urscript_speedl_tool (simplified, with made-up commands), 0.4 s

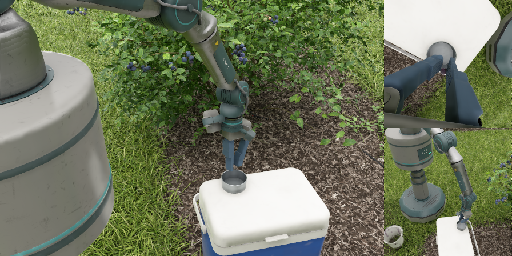R 101 761 964, -1 99 -14, -88 -7 -46, 12. Camera 1188, -2 54 84, 100 3 0

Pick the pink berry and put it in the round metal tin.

speedl(in_tool([-0.004, -0.005, 0.048, 0.00, 0.00, 0.00]), a=5)
rq_move(222)
